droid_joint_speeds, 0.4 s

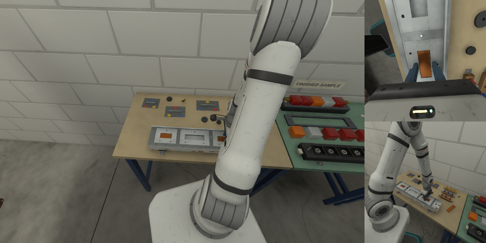R joints 34 25 137 0 17 -104, 350 -199 72, 0 0 -100, 94 -34 0, 36. Torso joints 572. Base. Head -15 52. Camera -4 130 747, 60 -17 -78, -27 -96 0

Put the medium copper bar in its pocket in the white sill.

[0.06, -0.16, -0.06, 0.00, 0.22, 0.12, 0.58, 0.000, 0.000, 0.000, 0.000, 0.00, 0.00]
